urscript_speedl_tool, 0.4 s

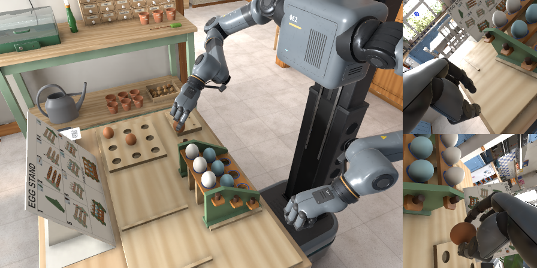R -92 641 848, -43 90 0, -29 -14 -95, 22, tips 16 19 123, 26 72 125, 6 44 65, -13 41 57. L 231 658 446, -13 99 -3, 98 13 14, 10, tips 17 -27 123, 25 -64 125, 6 -44 75, -13 -40 66. Base. Camera 812, -1 63 77, 100 2 0

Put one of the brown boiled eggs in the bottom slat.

speedl(in_tool([0.206, 0.027, -0.125, -0.02, 0.00, 0.01]), a=5) # right
rq_move(234) # right
set_thumb([0.000, 0.000, 0.000]) # right
set_index([0.000, 0.000, 0.000]) # right
set_middle([0.000, 0.003, -0.004]) # right
set_ring([0.000, 0.000, 0.000]) # right
speedl(in_tool([0.000, 0.000, 0.000, 0.00, 0.00, 0.00]), a=5) # left
rq_move(229) # left
set_thumb([0.000, 0.000, 0.000]) # left
set_index([0.000, 0.000, 0.000]) # left
set_middle([0.000, 0.000, 0.000]) # left
set_ring([0.000, 0.000, 0.000]) # left
set_base([0.000, 0.000, 0.000])
